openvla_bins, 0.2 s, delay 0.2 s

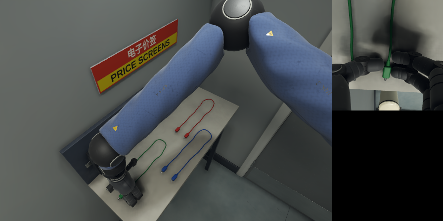R -160 325 749, -1 66 75, 78 47 -41, 11, tips 0 -18 158, 15 16 159, -15 16 160. Camera 1597, 0 -67 -75

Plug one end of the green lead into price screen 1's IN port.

128 128 128 128 128 128 19 128 128 128 128 127 128 128 128 128
